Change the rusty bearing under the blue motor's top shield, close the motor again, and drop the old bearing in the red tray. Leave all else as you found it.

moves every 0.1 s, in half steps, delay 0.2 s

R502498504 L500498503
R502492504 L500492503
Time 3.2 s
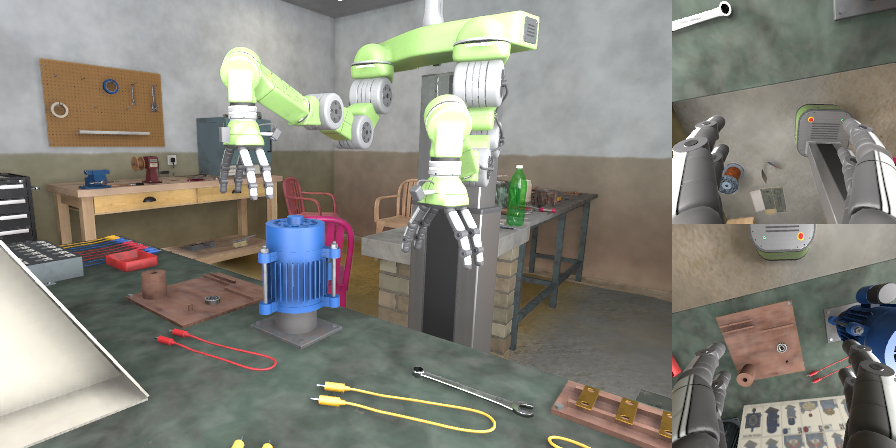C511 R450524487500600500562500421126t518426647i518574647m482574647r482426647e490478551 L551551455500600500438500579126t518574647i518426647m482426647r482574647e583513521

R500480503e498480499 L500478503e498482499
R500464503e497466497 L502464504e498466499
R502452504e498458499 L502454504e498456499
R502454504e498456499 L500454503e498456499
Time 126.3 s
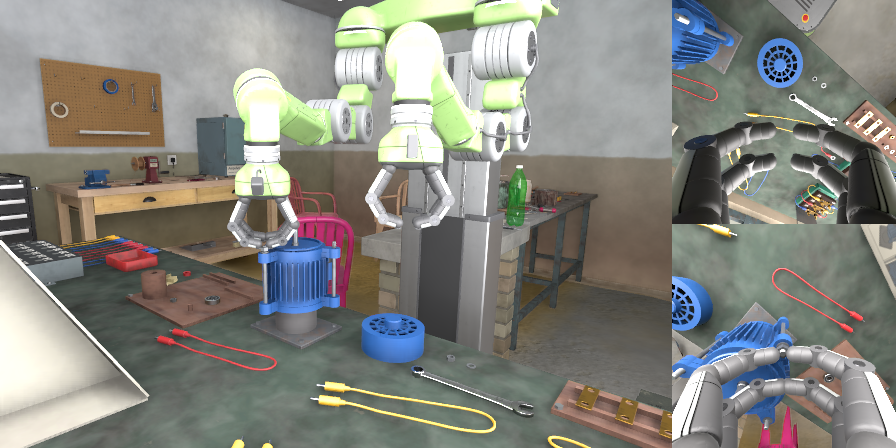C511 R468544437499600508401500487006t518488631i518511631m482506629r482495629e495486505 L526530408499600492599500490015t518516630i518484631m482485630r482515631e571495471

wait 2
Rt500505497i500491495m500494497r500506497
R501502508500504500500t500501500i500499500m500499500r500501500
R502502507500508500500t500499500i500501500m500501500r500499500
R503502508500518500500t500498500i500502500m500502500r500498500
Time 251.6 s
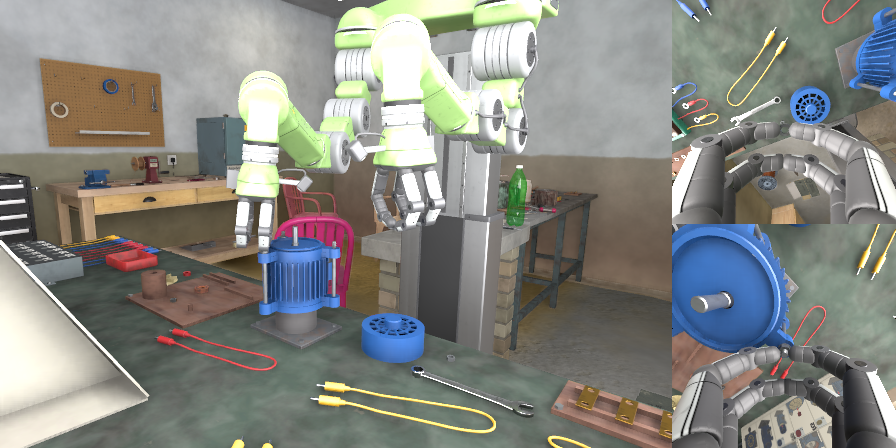C511 R464544433491600500497499400008t519489631i518513632m482505628r482495629e495504503 L526530408508600504459500591008t519512631i518488631m482494630r482506630e567485466

R504500514502562501500
R502500510502532501500
hold
R499500507500502500500
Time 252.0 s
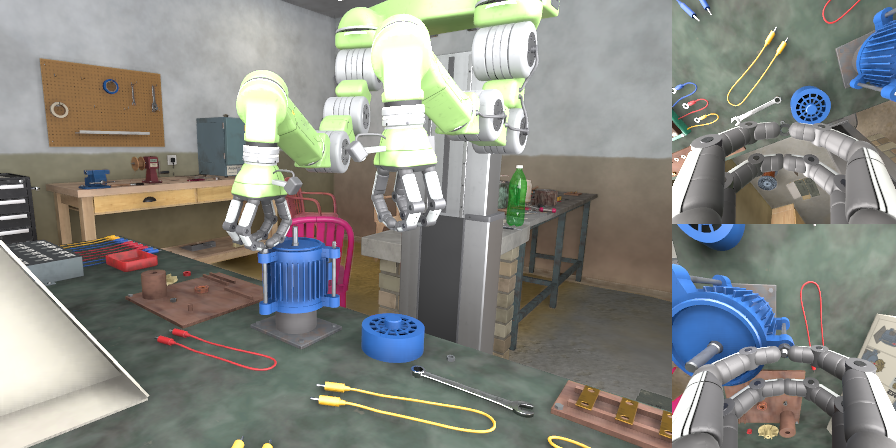C511 R466544436493600505436500423006t519490631i518512632m482505628r482495629e495503503 L526530408508600504459500591008t519512631i518488631m482494630r482506630e567485466

hold
R499500507500504500500
R501500508500518500500
R501500511500536500500
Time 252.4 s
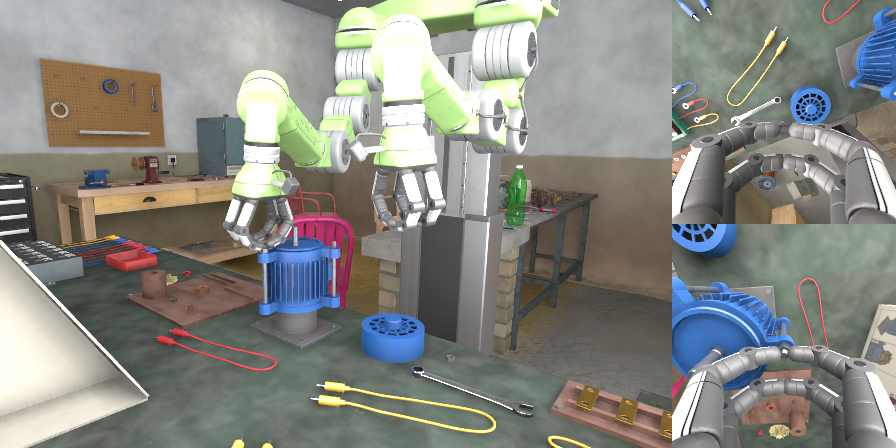C511 R466544436493600506432500426007t519490631i518512632m482505628r482495629e495503503 L526530408508600504459500591008t519512631i518488631m482494630r482506630e567485466

R505500512500552500500
R505500512500560500500
R504500514500550500500
R502502513501534498500
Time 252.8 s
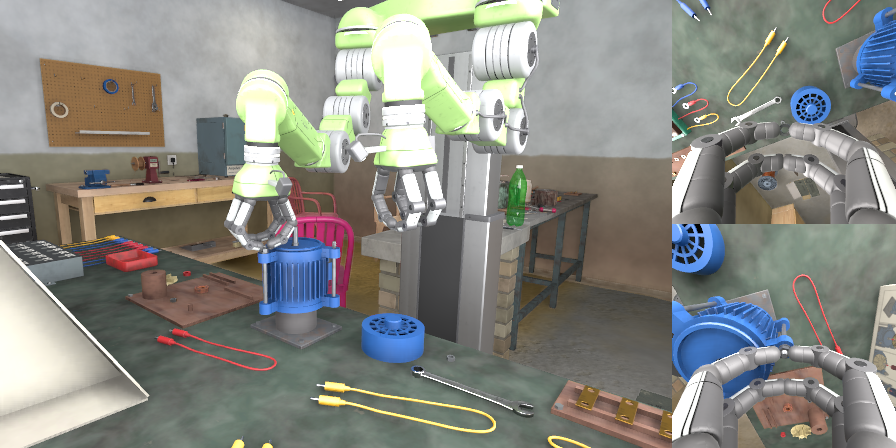C511 R467544436495600507417500445007t519489631i518512632m482505628r482495629e495503502 L526530408508600504459500591008t519512631i518488631m482494630r482506630e567485466

R501502511503518500500
hold
R499502510500500500500
hold
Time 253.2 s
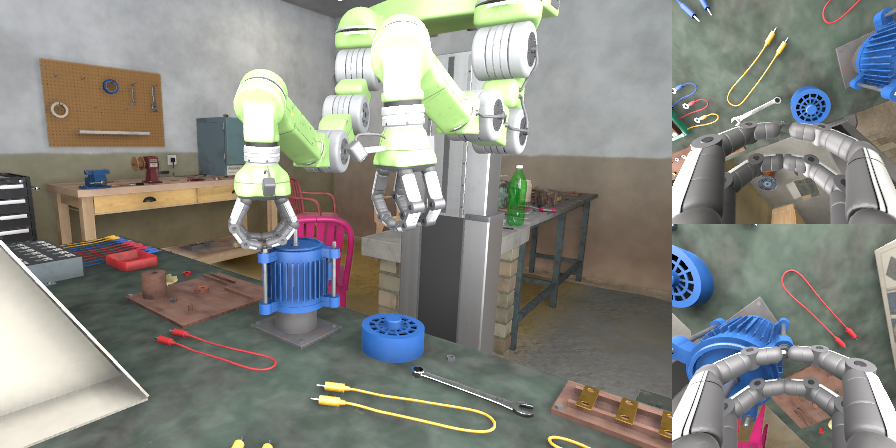C511 R468544437497600508405500470005t519491629i518512632m482505628r482495629e494503502 L526530408508600504459500591008t519512631i518488631m482494630r482506630e567485466

hold
Rt500508495i500484490m500489493r500511493
Rt500503498i500494497m500497498r500503498
Rt500499500i500501500m500502500r500498500
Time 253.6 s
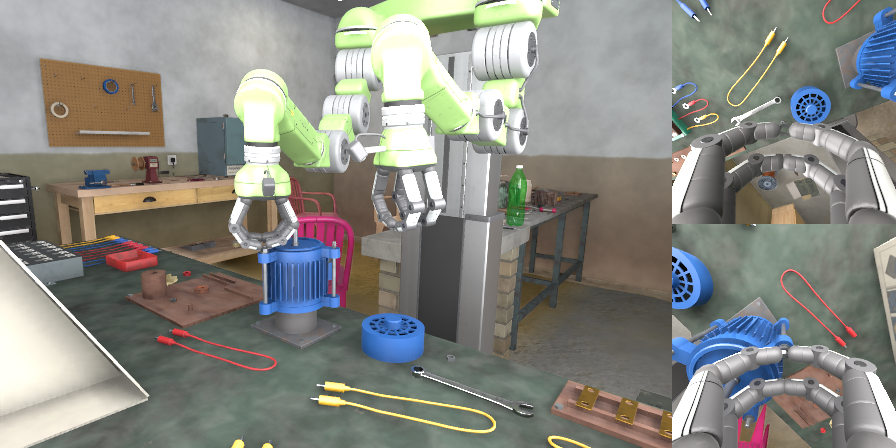C511 R468544437497600508405500470005t519491629i518512632m482505628r482495629e494503502 L526530408508600504459500591008t519512631i518488631m482494630r482506630e567485466

Rt500498500m500503500r500497500
Rt500497500i500502500m500503500r500497500
Rt500497500i500503500m500503500r500497500
Rt500495500i500505499m500506500r500493500
Rt500494501i500502499m500506501r500494501
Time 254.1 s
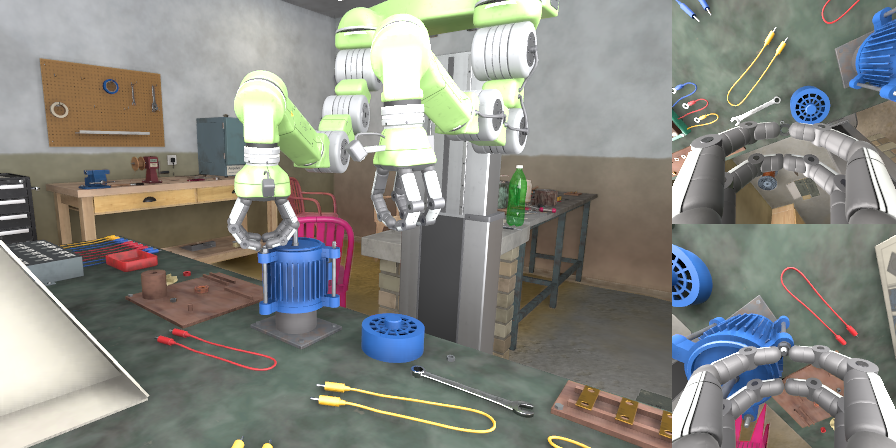C511 R467545438497600508405500470008t519489629i518513632m482508629r482492629e494503502 L526530408508600504459500591008t519512631i518488631m482494630r482506630e567485466

Rt500494502m500505501r500495501
Rt499499501
R502496504m500502501
Rm500501501
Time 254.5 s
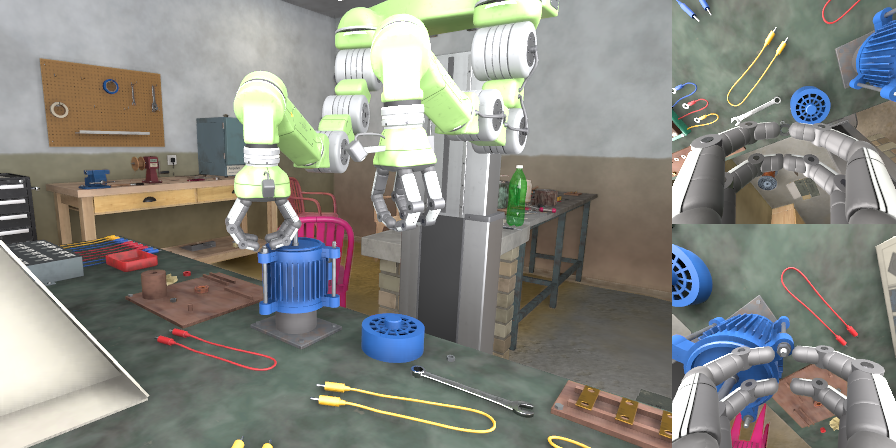C511 R467545437497600508405500470017t519483630i518516631m482514629r482486630e494503502 L526530408508600504459500591008t519512631i518488631m482494630r482506630e567485466

hold
Ri500499499
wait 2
R502494504
R502488504
R502478504 L496498510
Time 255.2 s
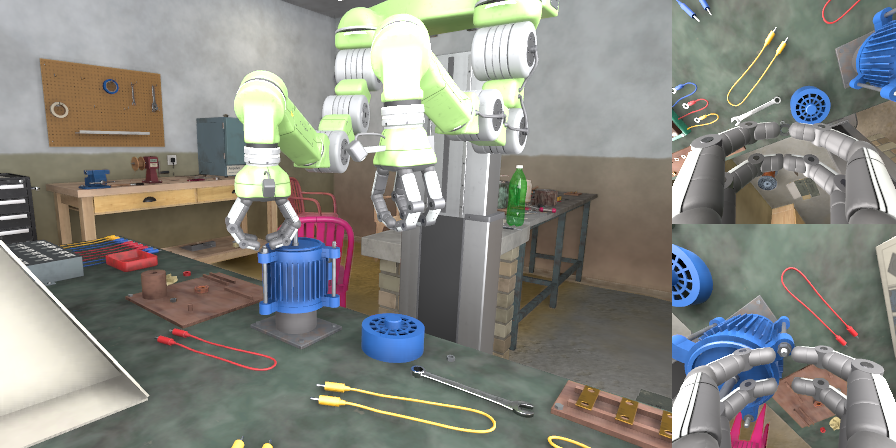C511 R467544437497600508405500470015t518485630i518515630m482515630r482485630e494503502 L526530408508600504459500591008t519512631i518488631m482494630r482506630e567485466

R499464504500498500500 L490498521
R493448508500486500500 L477498538
R487440515500468500500 L464498556
R468456531500442500500 L454498574e488514526
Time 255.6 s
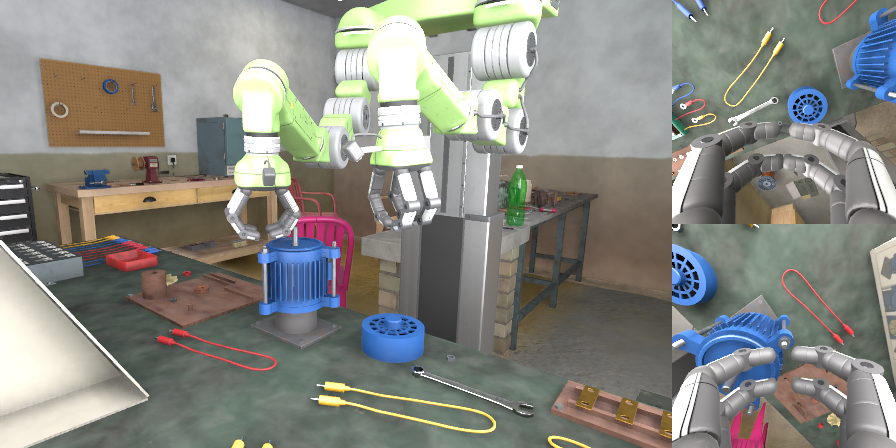C511 R467539437497600508405500468015t518485630i518515630m482515630r482485630e494501502 L525530411508600504459500591008t519512631i518488631m482494630r482506630e567485467

R448476545500422500500 L449498583
R434490551500412500500e489498519 L445498585e485508529
R430496553500410500500e486506517 L444502586e483506525
R430498553500408500500e486508517 L446512583e483508525
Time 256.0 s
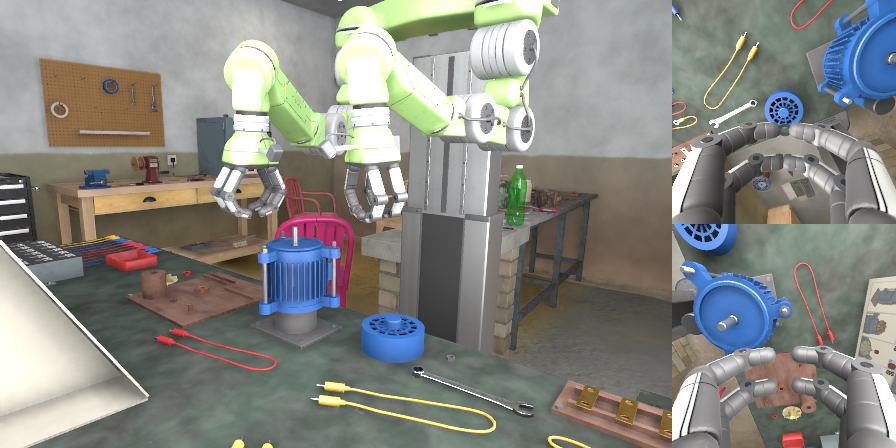C511 R459531444494600506430500428015t518485630i518515630m482515630r482485630e493494506 L514530426508600503459500591008t519512631i518488631m482494630r482506630e565486474

R431500554499408502500e486508519 L451522574e484512521
R436504553499410502500 L472542547e490528512
R438506550500410500500 L491554519e499536504
R443512544502408501500 L502544504e500526500
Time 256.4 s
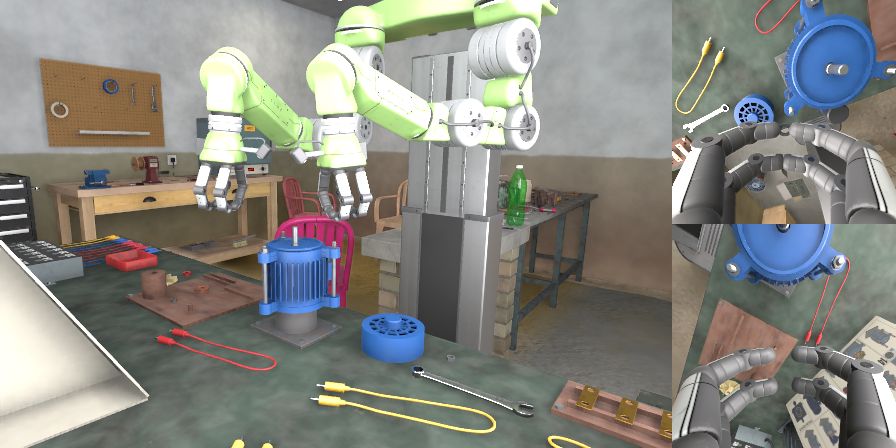C511 R443531455491600501492500400015t518485630i518515630m482515630r482485630e488496515 L503533443508600503459501591008t519512631i518488631m482494630r482506630e562488480

R446516541502408501500 L501520498
R450522539500410500500 L503506500
R454526537500410500500
R458530533499408502500
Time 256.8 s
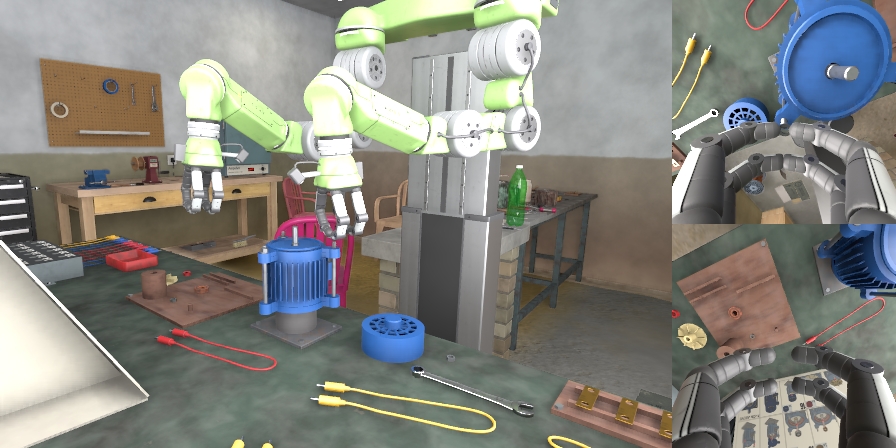C511 R431535464493600495557500418015t518485630i518515630m482515630r482485630e483497522 L503541443508600504459500591008t519512631i518488631m482494630r482506630e562493481

R464536529499410502500
R468542528502410501500
R472546523502410501500
R476552519499408502500
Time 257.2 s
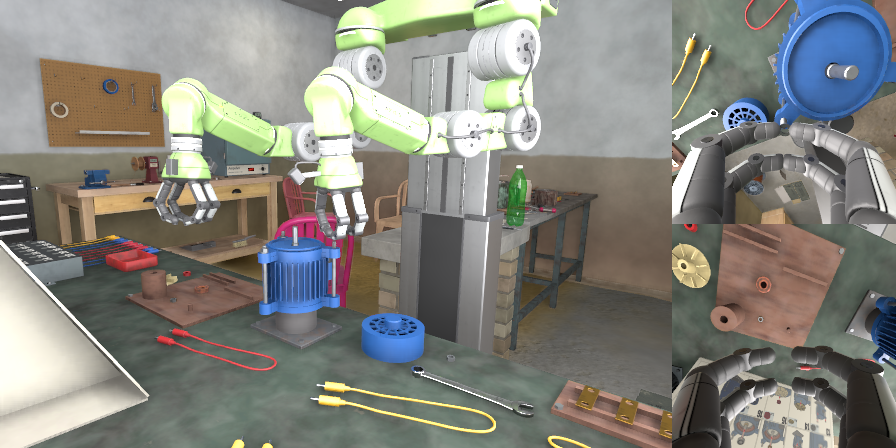C511 R422542471498600491596499472015t518485630i518515630m482515630r482485630e479498527 L503541444508600504459500591008t519512631i518488631m482494630r482506630e563494481

R480558517499408502500
R483560514499410502500
R487566512499410502500
R492572509499410502500
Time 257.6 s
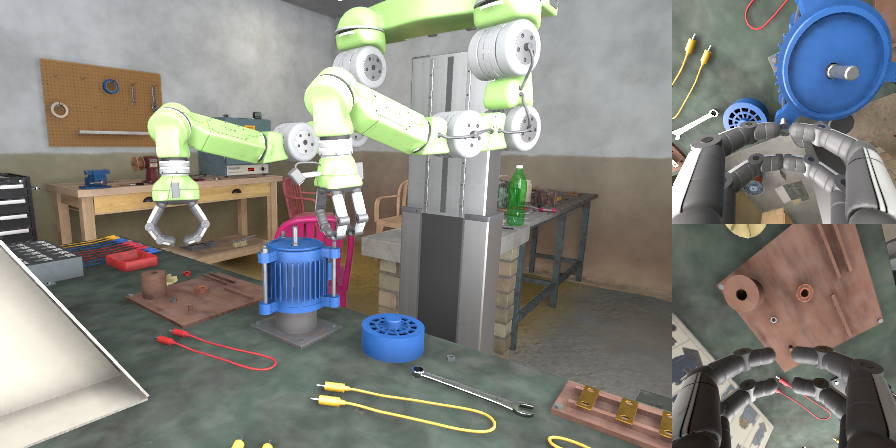C511 R416555475504600492592499540015t518485630i518515630m482515630r482485630e474498529 L503541444508600504459500591008t519512631i518488631m482494630r482506630e563494481

R496574505499414502500
R499570502499442502500
R502562501500472503500
R504542501500490503500
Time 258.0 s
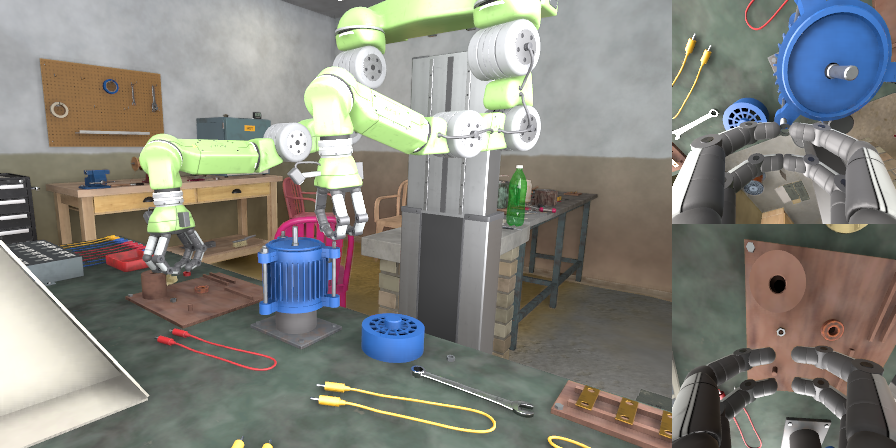C511 R414571476508600496550500587015t518485630i518515630m482515630r482485630e470498527 L503541444508600503459500591008t519512631i518488631m482494630r482506630e563494481

R504520501
R502506501499500502500
R502500501
hold
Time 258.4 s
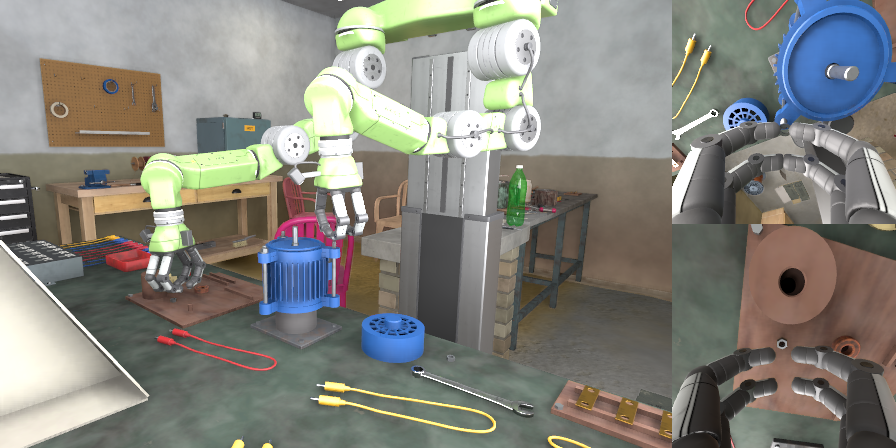C511 R414579476508600497543500590015t518485630i518515630m482515630r482485630e469500526 L503541444508600504459500591008t519512631i518488631m482494630r482506630e563494481

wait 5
R504498501
R504498498 L504500498
hold
hold
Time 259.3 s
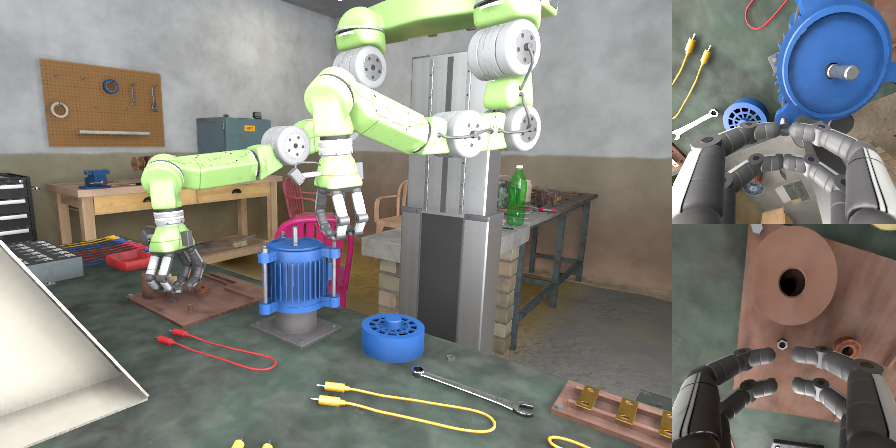C511 R414579476508600496543500590015t518485630i518515630m482515630r482485630e469500526 L503541444508600504459500591008t519512631i518488631m482494630r482506630e563494481

hold
R503500503 L503502503
R503502500 L503506503
R504508498500498500500 L503506503
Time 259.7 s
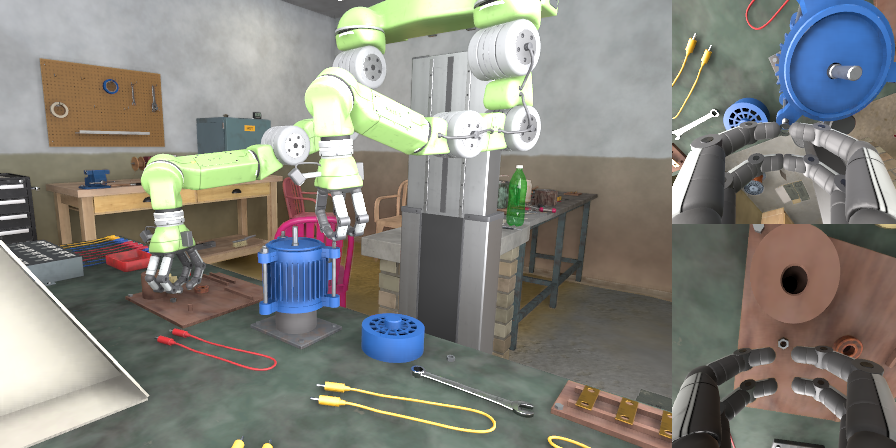C511 R414579476508600496543500590015t518485630i518515630m482515630r482485630e469500525 L503541443508600504459500591008t519512631i518488631m482494630r482506630e563494481

R503516497 L502504501
R503520500500498500500 L503502500
R503516500 L503502500
R504512501
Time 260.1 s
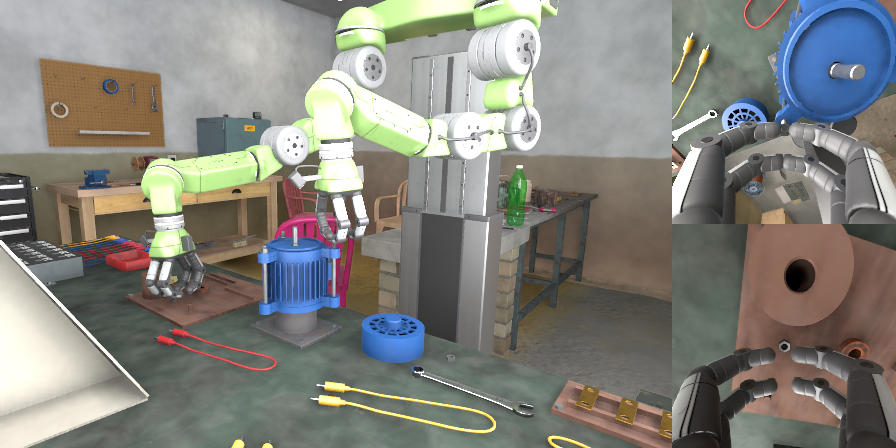C511 R414582475508600496542500591015t518485630i518515630m482515630r482485630e468500525 L503543444508600504459500591008t519512631i518488631m482494630r482506630e563494481

R502504501
L504500501
L504502501
hold
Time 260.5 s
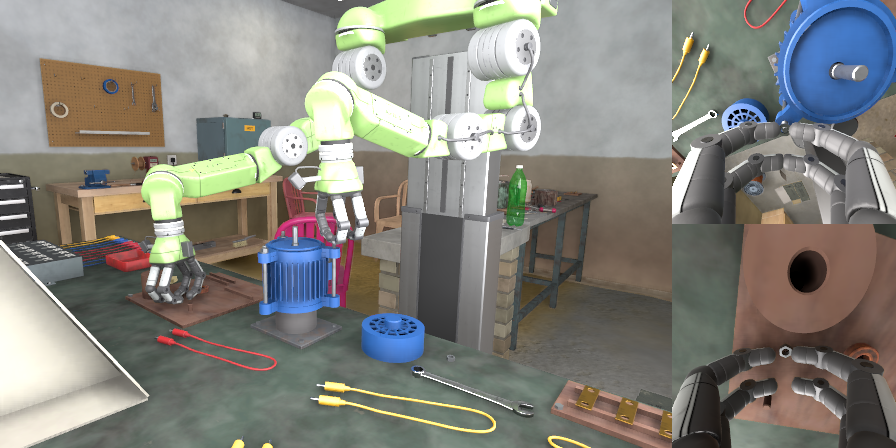C511 R414585475508600496542500591015t518485630i518515630m482515630r482485630e468500524 L503543443508600504459500591008t519512631i518488631m482494630r482506630e563495481

hold
R504498501
Li500507496
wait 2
L503502503
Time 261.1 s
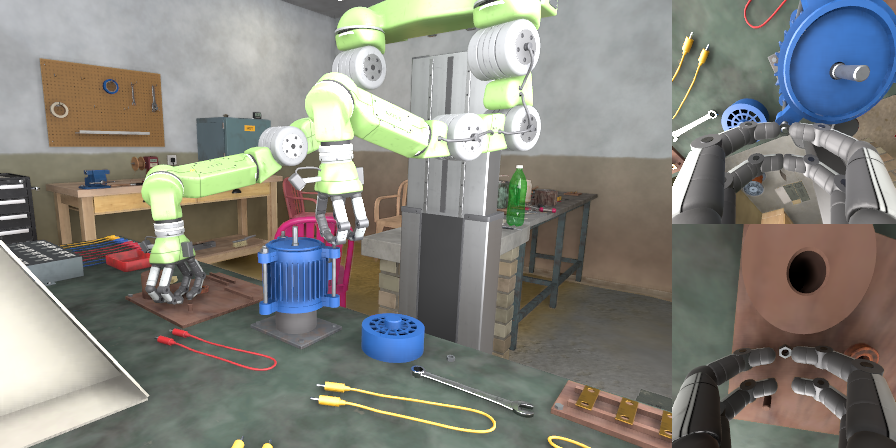C511 R414585475508600496542500591015t518485630i518515630m482515630r482485630e468500524 L503544443508600504459500591008t519512631i518488631m482494630r482506630e563495481

L503506503
L503510500
L503510500
L503506503
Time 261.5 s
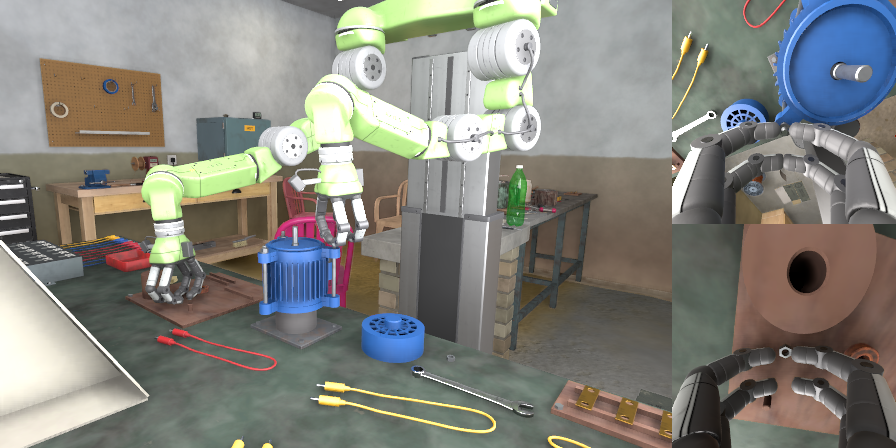C511 R414585475508600496542500591015t518485630i518515630m482515630r482485630e468500524 L503545443508600503459500591008t519512631i518488631m482494630r482506630e563495481

L503504503
hold
hold
Rt500503500i500498500m500497500r500502500 Lt500497498i500505497m500503498r500497498
Rt500505500i500495500m500495500r500504500 Lt500499499i500502499m500501499r500499499
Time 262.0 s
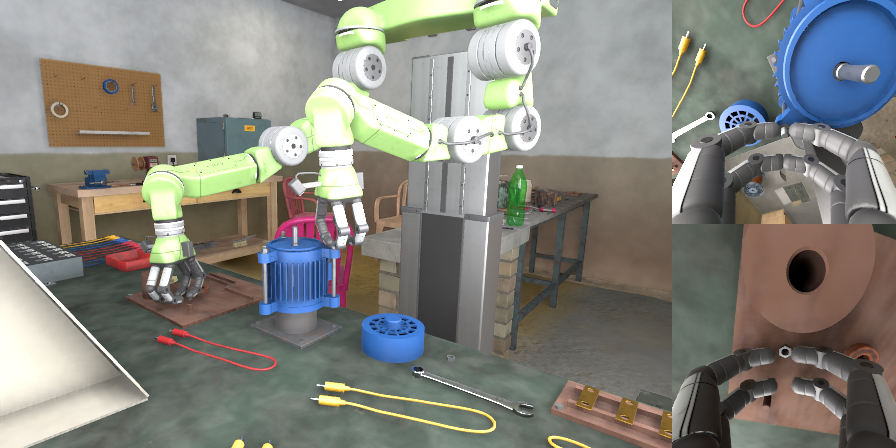C511 R414585475508600496542500591015t518485630i518515630m482515630r482485630e468500524 L503546443508600503459500591008t519512631i518488631m482494630r482506630e563496481

Lt500501500i500499500m500499500r500501500
Rt500504500i500495500m500495500r500504500 Lt500502500
Rt500501500i500498500m500495500r500504500 Lt500503500i500497500m500498500r500502500
Rt500498500i500500499m500495500r500504501 L503500500t500503501i500496501m500497500r500503500
Rm500495500r500504501 Lt500505501i500494501m500494500r500506500
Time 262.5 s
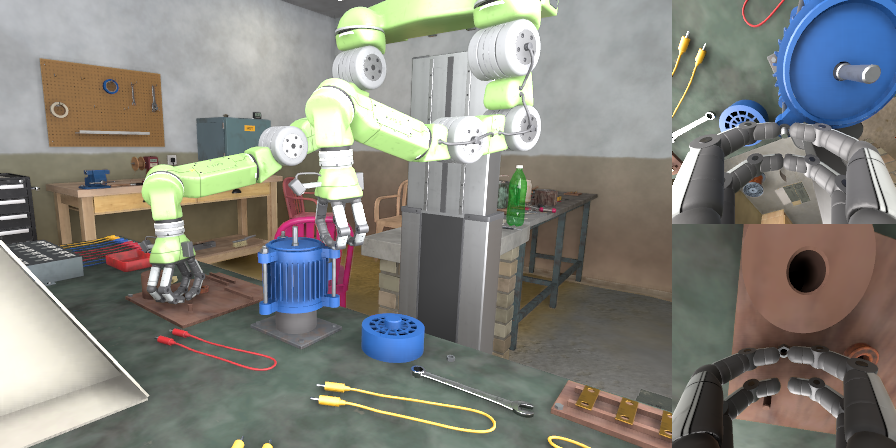C511 R414585475508600496542500591007t518489631i518512631m482511630r482489630e468500524 L503546444508600503459500591008t519513630i518488630m482493630r482507630e563496481

Rr500505500 Lt500505501i500494501m500493500r500507500
Rt500502500i500498500m500499499r500501499
Rt500505498i500495498m500496497r500504497 Lt500503501i500499500
Rt500505500i500496500m500498499r500503499 Li500502500r500502501
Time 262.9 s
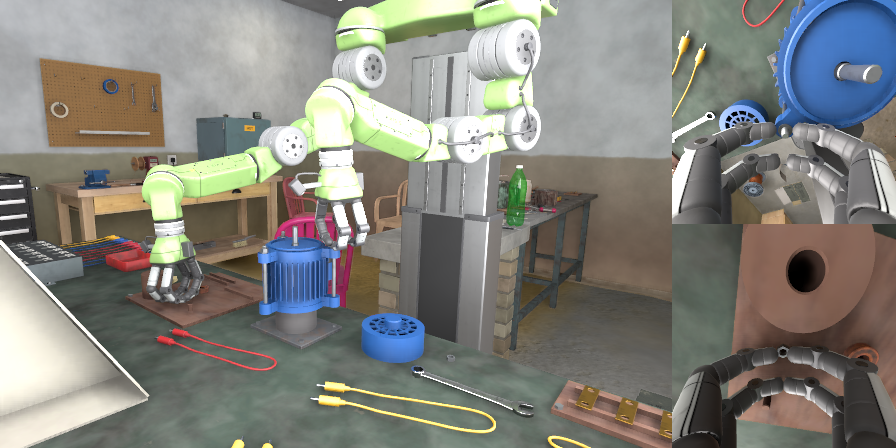C511 R414585475508600496542500591009t518487631i518511630m482506631r482492631e468500524 L503546443508600504459500591017t519516630i518483631m482488630r482512630e563496481

Rt500501499i500499499m500498499
Rt500503498i500495498m500495498r500505498 Lt500498501i500503500m500500501r500500501
R502498501t500504497i500493496m500493496r500507496 L503496503t500497499i500503498m500502499r500497498
R502494501 L503492503t500495499i500505497m500506498r500494497
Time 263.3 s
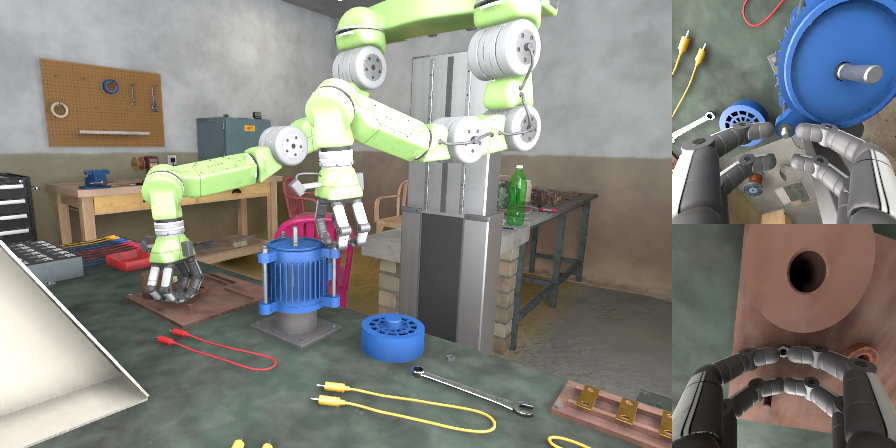C511 R414585475508600496542500591007t518489631i518511631m482506631r482493631e468500524 L503546443508600504459500591019t519518630i518483631m482485630r482515631e563496481

R502486501m500493496r500507496 L503480500t500495498i500505497m500506497r500493497
R504474501 L503466500t500500501i500499501m500499501r500502501
R504452501 L506444500500502500500t500501501m500496502
R504432501500496500500 L515430495500506500500
